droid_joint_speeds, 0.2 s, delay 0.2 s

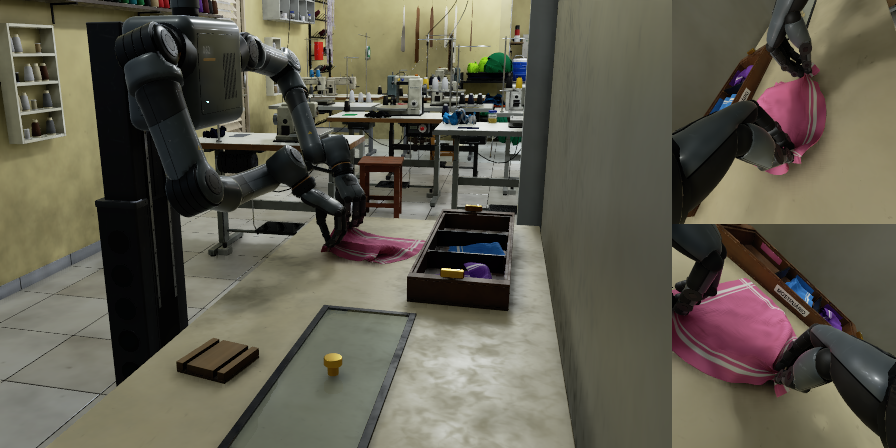R joints 22 18 -82 104 -14 -87 89, 366 85 47, 0 0 -100, 100 2 0, 0, tips 17 42 124, 24 56 124, 6 54 125, -13 49 121. L joints 5 87 -61 125 32 -13 19, 365 257 42, 0 1 -100, -65 76 1, 0, tips 16 -38 125, 24 -52 125, 6 -50 126, -13 -48 121. Torso joints 759. Base. Camera 792 -1398 501, -26 93 -26, 96 27 -1

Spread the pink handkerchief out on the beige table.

[-0.09, 0.00, -0.13, -0.02, -0.12, 0.00, 0.11, 1.00, 0.000, 0.000, 0.000, 0.000, 0.000, 0.000, 0.000, 0.000, 0.000, 0.000, 0.000, 0.000, -0.35, -0.07, 0.18, -0.02, -0.28, 0.04, 0.07, 1.00, 0.000, 0.000, 0.000, 0.000, 0.000, 0.000, 0.000, 0.000, 0.000, 0.000, 0.000, 0.000, -0.005, 0.000, 0.000, 0.00]
